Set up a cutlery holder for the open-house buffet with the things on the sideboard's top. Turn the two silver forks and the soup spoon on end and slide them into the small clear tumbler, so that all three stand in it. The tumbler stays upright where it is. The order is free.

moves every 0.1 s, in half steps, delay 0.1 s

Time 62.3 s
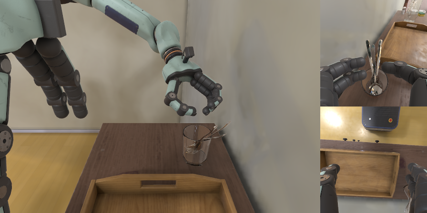C528 R468543302500600500499500600152t500408677i515590678m485590678e404437252 L529567373536553423411495455032t500528659i515474660m485474660e422492435

L469432565
L475438553
L483450536
L492472519
L497490505
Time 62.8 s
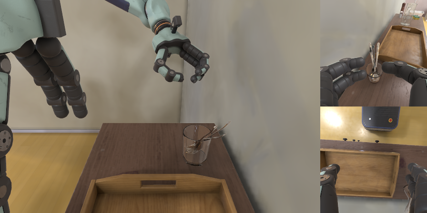C528 R468543302500600500499500600152t500408677i515590678m485590678e404437252 L522552387536553423411495455032t500528659i515473660m485474660e414484440

hold
hold
hold
hold
hold
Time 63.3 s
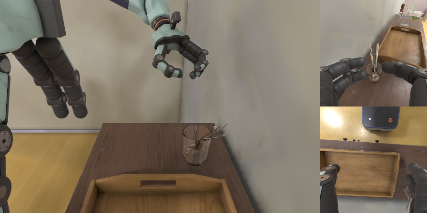C528 R468543302500600500499500600152t500408677i515590678m485590678e404437252 L522551387535553423411495456032t500528659i515473660m485474660e414484440

hold
hold
hold
hold
hold
